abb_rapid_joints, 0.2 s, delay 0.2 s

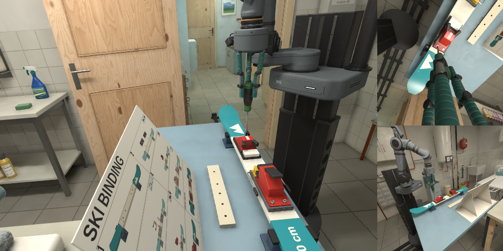R joints 37 -65 3 124 -17 64 -122, 409 23 241, -1 0 -100, 74 67 -1, 31. Torso joints 843. Base. Camera 960 476 471, -49 -75 -45, -81 58 -7
MoveAbsJ [37.1,-64.6,2.5,123.8,-16.8,63.6,-122.1], vmax, fine, tool0;
g_MoveTo 30.9;
Set_torso [843.3];
Set_base [0.0,0.0,0.0];

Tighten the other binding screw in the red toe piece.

MoveAbsJ [34.6,-61.7,1.5,125.7,-16.8,62.6,-93.6], vmax, fine, tool0;
g_MoveTo 15.7;
Set_base [-0.1,-0.1,0.0];
